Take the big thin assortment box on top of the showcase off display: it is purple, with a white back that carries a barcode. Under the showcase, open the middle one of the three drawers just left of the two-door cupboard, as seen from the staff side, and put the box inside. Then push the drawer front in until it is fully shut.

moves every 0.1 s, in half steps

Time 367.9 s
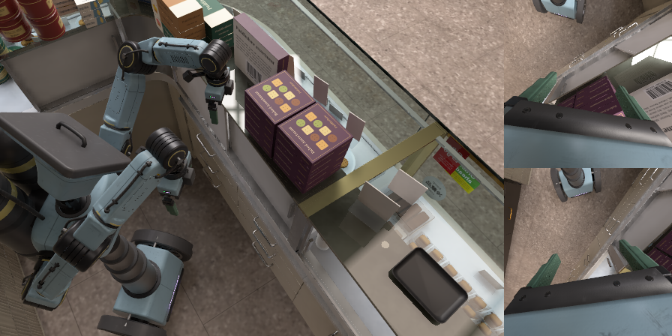C560 R455729360500600500522500598110e406712318 L477742441500600500522500598110e413716469

hold
E489501
E464502
E433503
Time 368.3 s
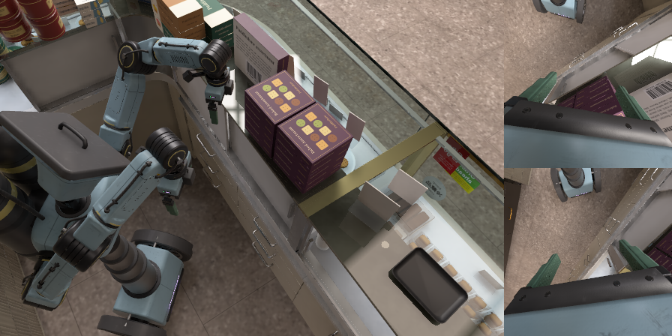C560 R455729360500600500522500598110e406712318 L477742441500600500522500598110e413716469

E409504
E404505
E422504
hold
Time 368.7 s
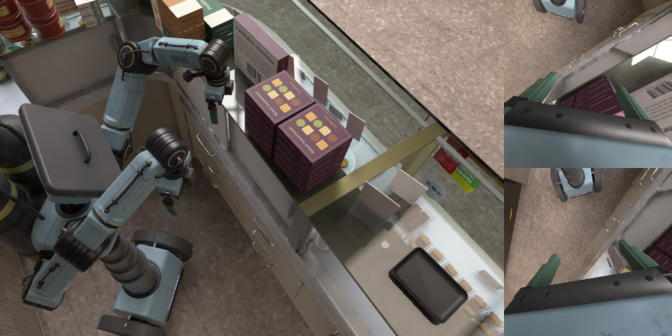C560 R455729360500600500522500598110e406712318 L477742441500600500522500598110e413716469

hold
hold
hold
hold
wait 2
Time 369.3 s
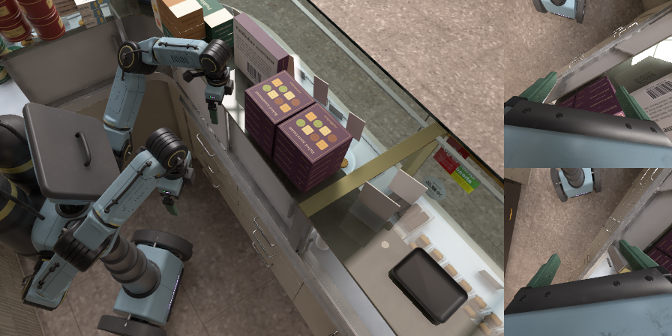C560 R455729360500600500522500598110e406712318 L477742441500600500522500598110e413716469

L495520496496508498460
L490544489494516495460
L485568484490524493460
L483586481485532491460
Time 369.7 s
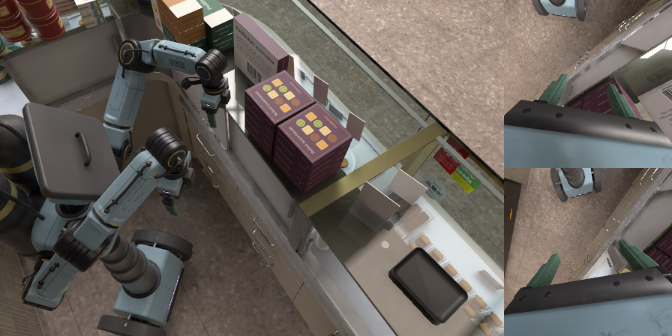C560 R455729360500600500522500598110e406712318 L474753439504600494535504594067e411721476

L482602476482536487461
L482614472480538486500
L485616471479536483500
L489618473478534481500
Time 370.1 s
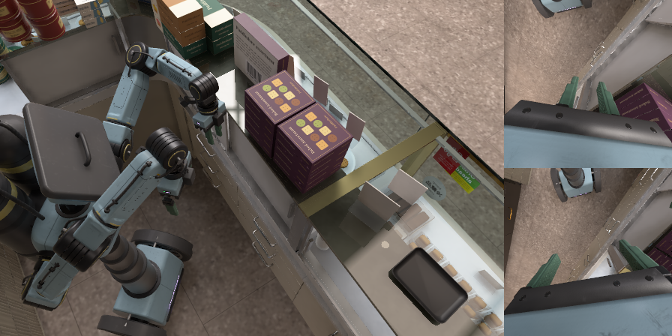C560 R455729360500600500522500598110e406712318 L471777433512597478560511579035e409739491

L491618472478532481500
L496618471479530479500
L502618472482526478500
L505616471484524477500
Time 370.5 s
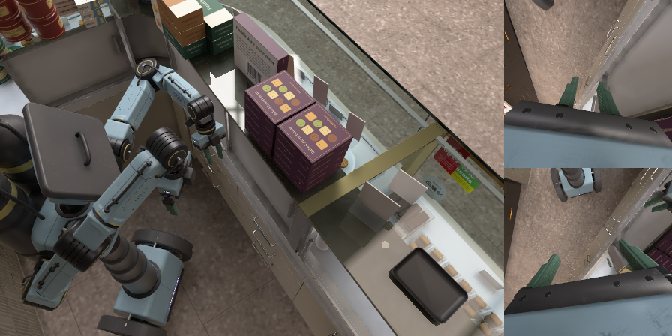C560 R455729360500600500522500598110e406712318 L470804427520590460577510563035e409768500

L509616471487520476500
L515616474490516475500e478612499
L520618476493512472500e477584493
L524618478498508471500
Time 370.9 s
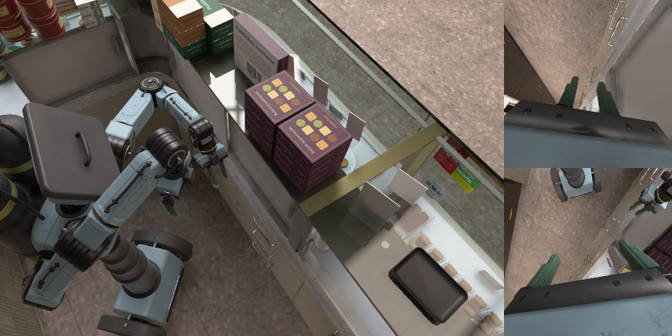C560 R455729360500600500522500598110e406712318 L474829421532582452585498553035e405792500

L527616480506504469500
L531616481510500469500e495576478
L537614482517496468500e490616460
L539614483525492465500
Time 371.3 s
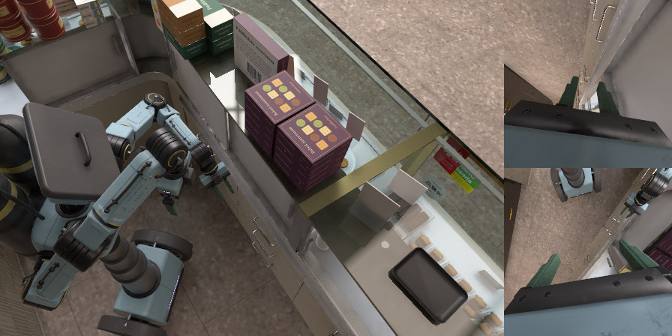C560 R455729360500600500522500598110e406711318 L481855417550576459582473551035e403809495

L543616485533488463500
L545612488538484461500
L544604492542482462500
L537592496546482464500
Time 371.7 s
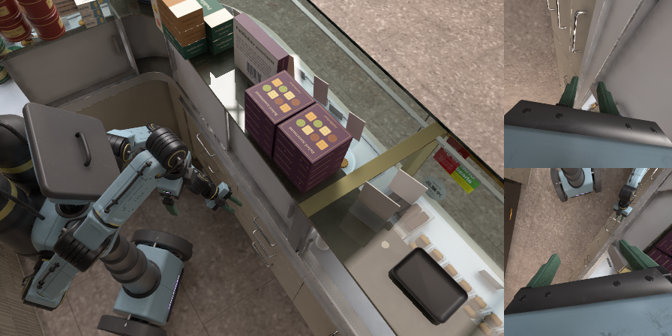C560 R455729360500600500522500598110e406712318 L490878413573566486565438545035e398836477

L530576497543484469500
L525558499536486475500
L518540500527488480500
L510526502519492487500
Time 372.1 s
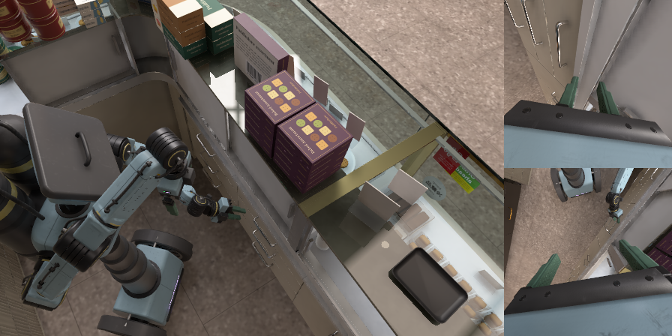C560 R455729360500600500522500598110e406712318 L494889412584553507549419532035e395848459

L506514505
L503506504503498499500
hold
hold
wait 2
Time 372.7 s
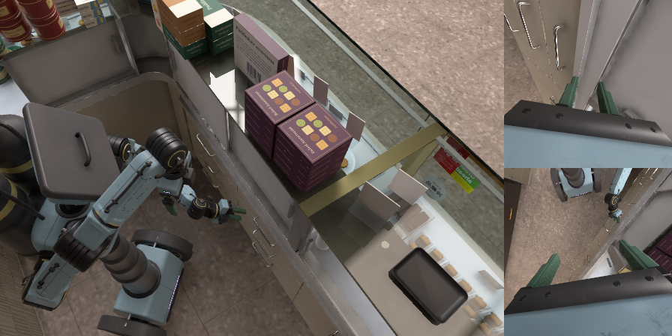C560 R455729360500600500522500598110e406712318 L495890412585552510547417530035e394849457

L501500503
L500500504
L501500503
hold
hold
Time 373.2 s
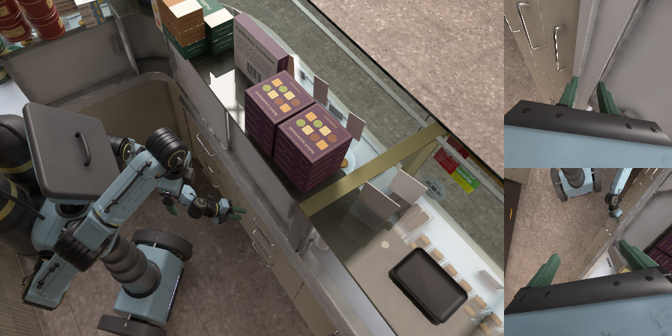C560 R455729360500600500522500598110e406712318 L495890413585552510547417530035e394849457

hold
R500502500 L500502500
R500508500e500508500 L500508500e498508499
R500514500e499518502 L500516500e498518499
R500522500e501526503 L500524500e500526500
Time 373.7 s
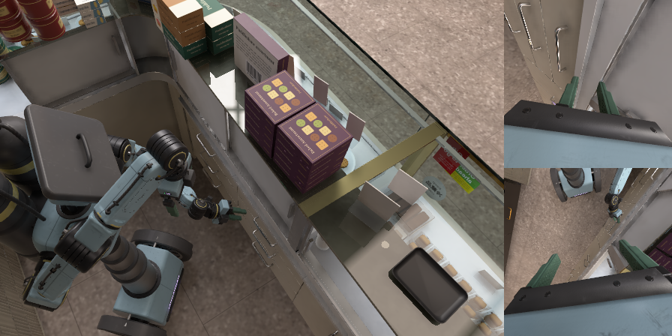C560 R455731360500600500522500598110e406713318 L495893413585552510547417530035e394851457

R500530500e500532500 L500530500e500532500
R500538500e500538500 L500538500e500538500
R500544500e499540497 L500544500e500542500
R500550500e498540490 L500550500e499542497
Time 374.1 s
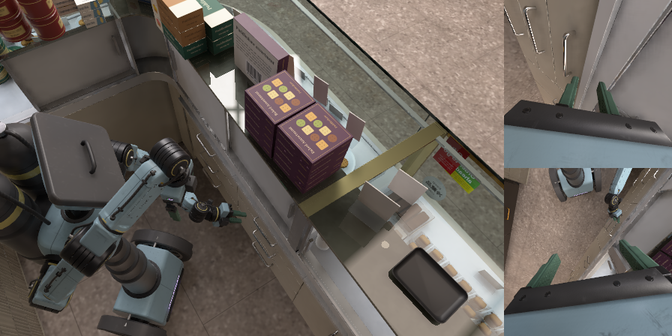C560 R455740360500600500522500598110e406721318 L495902413585552510547417530035e394859457

R500552500e499538488 L500550500e499542497
R500544500e500540496 L500544500e498540499
R500540500e500540500 L500540500e500540500
R500540500e499540502 L500540500e500540500
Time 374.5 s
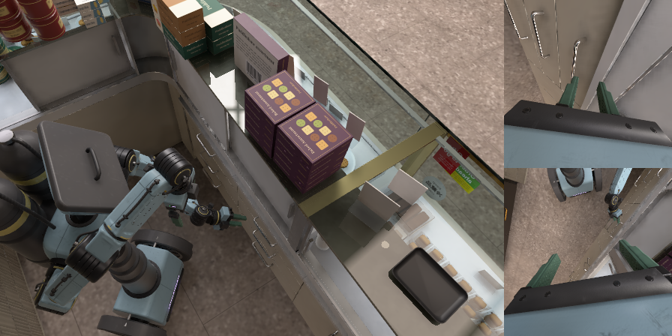C560 R455750360500600500522500598110e406730317 L495912413585552510547417531035e394868456

R500540500e500540500 L500540500e500540500
R500538500e500540500 L500538500e500540500
R500538500e501540503 L500536500e499540502
R500540500e500540500 L500540500e500540500
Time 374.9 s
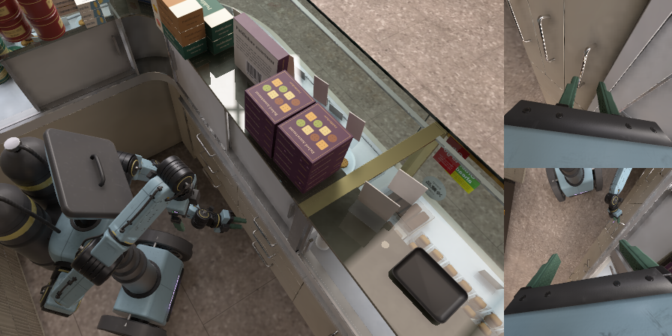C560 R455759360500600500522500598110e406738317 L495920413585552510547417530035e394877456

R500540500e500540500 L499542502e500540500
R500538500e499540502 L500538500e500540500
R500542500e500540500 L500540500e500542500
R500542500e500542500 L500542500e500542500
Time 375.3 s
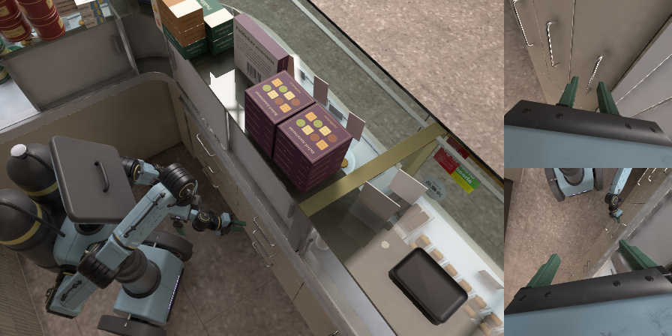C560 R455768360500600500522500598110e405747317 L495929413585552510547417530035e394886456

R500538500e501542503 L500540500e502540501
R500540500e500540500 L500542500e500540500
R500542500e501540498 L500540500e500540500
R500540500e500540500 L500538500e500540500
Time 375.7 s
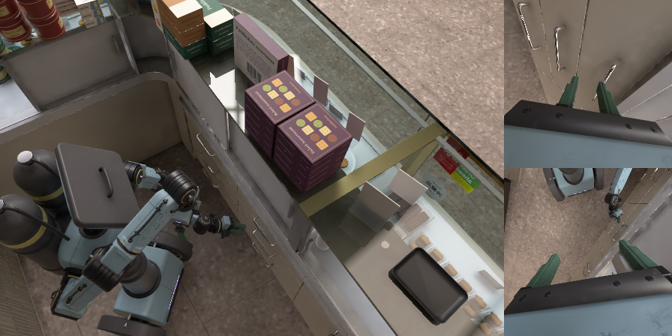C560 R455777360500600500522500598110e406756317 L495938413585552510547417530035e394895456

R500540500e500540500 L500540500e500540500
R500538500e499540502 L500540500e500540500
R500540500e500540500 L500540500e500540500
R500540500e501540498 L500540500e500540500
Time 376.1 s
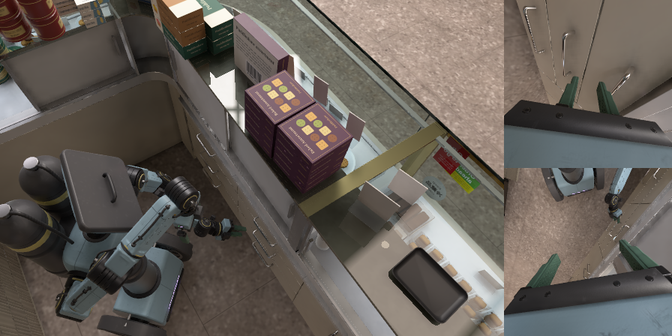C560 R455785360500600500522500598110e405765317 L495947413585552510547417530035e394903456

R500542500e501540498 L500540500e500540500
R500538500e499540502 L500538500e500540500
R500538500e499540502 L500540500e500540500
R500540500e500540500 L500542500e500540500
